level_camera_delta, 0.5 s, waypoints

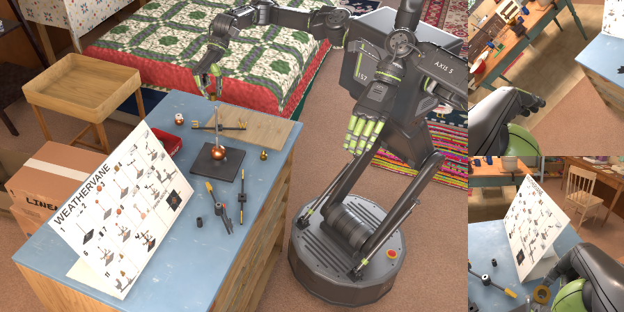R -77 775 1094, 22 86 -45, -89 -1 -46, 11, tips 16 26 124, 16 60 126, 7 45 64, -11 43 56, -22 42 52. L 298 669 778, 0 100 0, 59 0 81, 96, tips 15 12 123, 21 -106 124, 4 -106 125, -13 -107 122, -28 -104 102. Base. Camera 1059, -1 69 72, 100 1 0

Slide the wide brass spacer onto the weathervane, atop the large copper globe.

R510504485501500503489t500507499i501494498m500500501r500500501l500499501 L500500500500501499500 B500500500
